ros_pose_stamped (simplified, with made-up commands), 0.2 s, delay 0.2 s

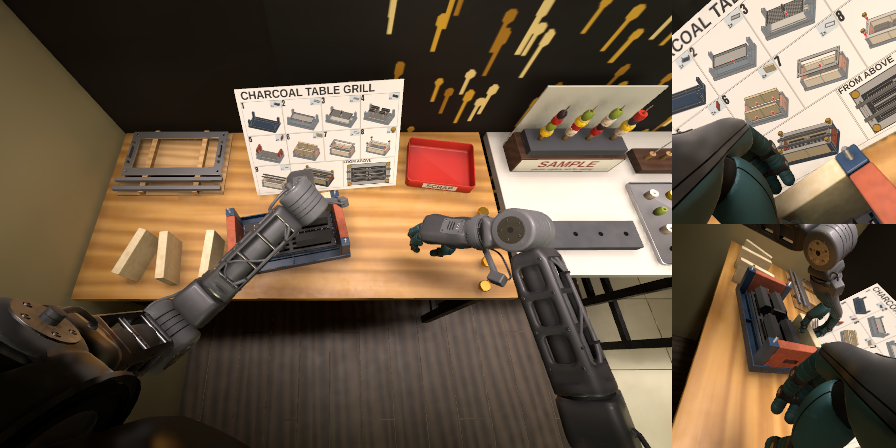R 515 3 163, 2 2 -100, -17 99 1, 20, tips 15 29 124, 24 65 125, 6 64 125, -10 40 66. L 489 327 95, 1 5 -100, -68 -73 -4, 34, tips 16 -22 124, 23 -71 126, 6 -71 125, -10 -40 65. Base. Head 35 66. Camera 208 34 824, 33 23 -91, 58 -81 0
right_pose: {position: {x: 0.5147, y: 0.0032, z: 0.1628}, orientation: {x: -0.083, y: 0.996, z: 0.007, w: 0.009}}
right_gripper: {position: 0.0202}
right_thumb: {thumb_x: 0.0154, thumb_y: 0.0291, thumb_z: 0.1241}
right_index: {index_x: 0.0241, index_y: 0.0647, index_z: 0.1255}
right_middle: {middle_x: 0.0062, middle_y: 0.0641, middle_z: 0.1251}
right_ring: {ring_x: -0.0099, ring_y: 0.0404, ring_z: 0.0659}
left_pose: {position: {x: 0.4887, y: 0.3269, z: 0.0947}, orientation: {x: -0.930, y: 0.367, z: 0.005, w: 0.024}}
left_gripper: {position: 0.0341}
left_thumb: {thumb_x: 0.0155, thumb_y: -0.0218, thumb_z: 0.1243}
left_index: {index_x: 0.0234, index_y: -0.0708, index_z: 0.1258}
left_middle: {middle_x: 0.0061, middle_y: -0.0710, middle_z: 0.1255}
left_ring: {ring_x: -0.0100, ring_y: -0.0399, ring_z: 0.0651}
base: {forward: 0.0000, left: 0.0000, turn_left: 0.000}
head: {pan: 0.619, tilt: 1.154}

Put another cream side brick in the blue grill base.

right_pose: {position: {x: 0.5148, y: 0.0032, z: 0.1629}, orientation: {x: -0.083, y: 0.996, z: 0.007, w: 0.009}}
right_gripper: {position: 0.0201}
right_thumb: {thumb_x: 0.0156, thumb_y: 0.0289, thumb_z: 0.1245}
right_middle: {middle_x: 0.0055, middle_y: 0.0642, middle_z: 0.1250}
right_ring: {ring_x: -0.0099, ring_y: 0.0404, ring_z: 0.0658}
left_pose: {position: {x: 0.4682, y: 0.3401, z: 0.1261}, orientation: {x: -0.947, y: 0.321, z: 0.006, w: 0.024}}
left_gripper: {position: 0.0335}
left_thumb: {thumb_x: 0.0154, thumb_y: -0.0221, thumb_z: 0.1242}
left_index: {index_x: 0.0238, index_y: -0.0713, index_z: 0.1254}
left_middle: {middle_x: 0.0065, middle_y: -0.0716, middle_z: 0.1256}
left_ring: {ring_x: -0.0099, ring_y: -0.0399, ring_z: 0.0658}
base: {forward: 0.0000, left: -0.0001, turn_left: 0.000}
